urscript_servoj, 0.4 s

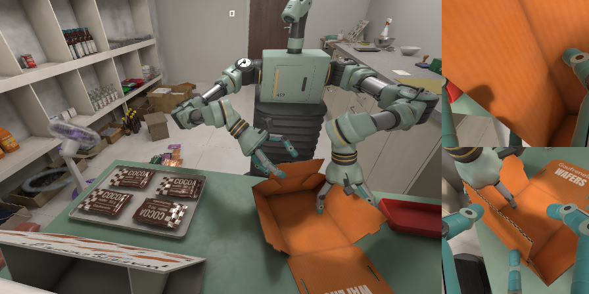R joints 65 41 -51 102 -108 69 -88, 571 -74 139, 32 78 -54, 60 -61 -52, 87, tips 0 -53 146, 46 26 146, -43 23 146. L joints 90 18 -92 81 -142 118 -48, 585 118 29, 14 21 -97, 34 -93 -16, 130, tips 0 73 147, 63 -37 147, -63 -36 147. Torso joints 264. Base. Camera 1050 -168 527, -81 -14 -56, -15 99 -3
servoj([1.1260, 0.7206, -0.8911, 1.7856, -1.8858, 1.2050, -1.5435]) # right
rq_move(99) # right
set_thumb([0.000, -0.053, 0.146]) # right
set_index([0.046, 0.026, 0.146]) # right
set_middle([-0.043, 0.023, 0.146]) # right
servoj([1.5661, 0.3128, -1.5982, 1.4067, -2.4852, 2.0538, -0.8420]) # left
rq_move(22) # left
set_thumb([0.000, 0.073, 0.147]) # left
set_index([0.063, -0.037, 0.147]) # left
set_middle([-0.063, -0.036, 0.147]) # left
set_torso([0.264])
set_base([0.000, 0.000, 0.0000])

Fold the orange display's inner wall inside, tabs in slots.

servoj([0.9980, 0.8017, -0.8804, 1.8455, -1.9225, 1.1303, -1.4548]) # right
rq_move(83) # right
set_thumb([0.000, -0.056, 0.146]) # right
set_index([0.049, 0.028, 0.146]) # right
set_middle([-0.049, 0.032, 0.147]) # right
servoj([1.5649, 0.2832, -1.6339, 1.3670, -2.4887, 2.0685, -0.8603]) # left
rq_move(16) # left
set_thumb([0.000, 0.077, 0.146]) # left
set_index([0.063, -0.036, 0.146]) # left
set_middle([-0.064, -0.036, 0.147]) # left
set_base([0.000, 0.000, 0.0005])
